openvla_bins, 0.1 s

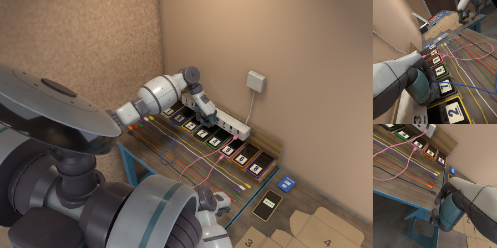R 111 361 1205, -4 76 65, 80 -36 48, 5, tips 25 40 134, 26 76 135, 9 55 93. L 90 1 1488, 2 71 71, -78 -44 45, 0, tips 24 -46 133, 28 -66 135, 9 -54 89. Base. Camera 1177, -1 -69 -72

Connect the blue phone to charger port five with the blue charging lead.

128 128 128 128 128 128 11 128 128 128 128 128 128 128 128 128 128 128 128 128 128 128 0 128 128 128 128 128 128 128 128 128 128 128 128
